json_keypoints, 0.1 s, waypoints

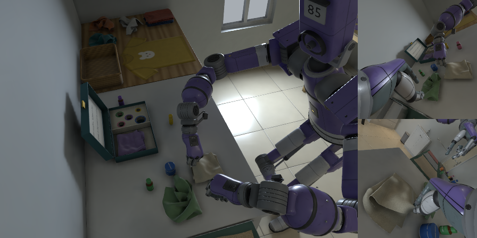R 570 20 50, 21 4 -98, -6 100 3, 0, tips 11 38 125, 18 48 124, 6 44 66, -10 42 58. L 559 249 193, 17 -20 -97, -62 74 -26, 14, tips 15 -27 124, 15 -67 125, 6 -44 74, -10 -40 66. Base. Camera 750 624 971, -15 -68 -72, -96 27 -5
{"right": {"points": [544.9, 15.5, 167.2, 570.5, 10.3, 49.7, 569.3, 30.2, 50.2], "thumb": [10.6, 38.3, 125.2], "index": [17.9, 47.8, 124.5], "middle": [6.2, 44.3, 65.9], "ring": [-9.8, 41.9, 58.1]}, "left": {"points": [539.3, 272.4, 309.1, 548.7, 261.3, 188.7, 569.6, 236.1, 197.5], "thumb": [15.3, -26.6, 124.3], "index": [15.1, -67.3, 125.0], "middle": [6.3, -43.9, 74.3], "ring": [-9.8, -40.0, 65.9]}, "base": [0.0, 0.0, 0.000]}

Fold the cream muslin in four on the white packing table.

{"right": {"points": [542.2, 10.5, 167.2, 567.8, 4.8, 49.7, 566.6, 25.6, 50.2], "thumb": [15.4, 48.8, 122.3], "index": [18.7, 40.9, 121.8], "middle": [6.2, 44.3, 65.3], "ring": [-9.9, 42.4, 57.6]}, "left": {"points": [539.3, 271.6, 309.0, 548.2, 260.7, 188.6, 569.9, 235.2, 197.5], "thumb": [15.4, -26.7, 124.3], "index": [14.9, -67.6, 125.1], "middle": [6.2, -44.0, 74.5], "ring": [-9.9, -39.9, 66.0]}, "base": [0.6, 0.1, 0.000]}
